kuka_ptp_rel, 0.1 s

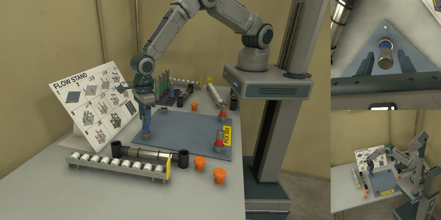R joints -29 60 4 77 -5 43 6, 585 322 845, 0 0 -100, 49 -87 0, 50. Torso joints 590. Base. Camera 487 1030 1227, 2 -90 -43, -100 -2 0

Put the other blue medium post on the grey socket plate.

PTP_REL {A1 0.24, A2 -1.83, A3 0.03, A4 0.85, A5 0.12, A6 0.99, A7 -0.01}
